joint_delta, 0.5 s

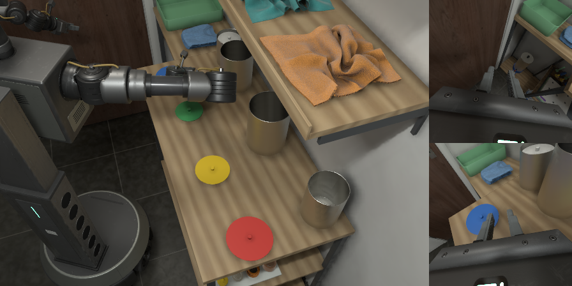R joints 83 77 -125 130 16 -45 -98, 515 -390 133, 86 9 -51, 10 -99 0, 29. L joints 87 44 -109 100 -21 -32 -72, 687 220 135, 74 -28 -61, -35 -94 0, 29. Torso joints 754. Camera -680 -825 1207, 60 16 -78, 24 -97 -1

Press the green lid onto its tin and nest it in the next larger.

R168521521509890624215500 L495499498496506500495500 T504
